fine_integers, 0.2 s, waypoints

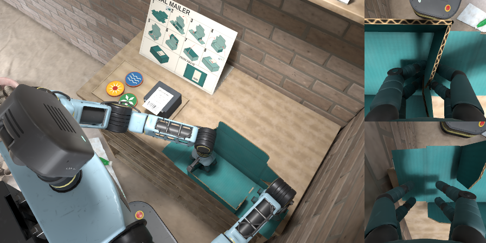R 505 -287 852, 6 0 -100, -19 98 -1, 38, tips 19 -27 131, 19 27 131, -19 27 131, -19 -27 131. L 441 -9 815, 1 0 -100, -19 98 0, 0, tips 18 10 128, 19 -3 128, -19 -6 128, -19 6 128. Base. Camera 117 -311 1989, 28 38 -88, 79 -61 -1
50544,-28669,85249,-3016,30646,-124,3783,1865,-2705,13123,1857,2698,13118,-1857,2709,13126,-1857,-2708,13116,44084,-868,81480,-3054,31208,-67,0,1828,961,12795,1857,-321,12750,-1857,-645,12816,-1857,641,12807,0,0,0

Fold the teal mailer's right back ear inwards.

53877,-30667,84954,-2971,30577,33,3089,1865,-2261,13072,1857,2141,13016,-1857,2152,13024,-1857,-2151,13014,44133,-639,80532,-3144,31120,-20,0,1841,-981,11803,1857,2337,10832,-1857,2351,10786,-1857,-2335,10784,4,8,4
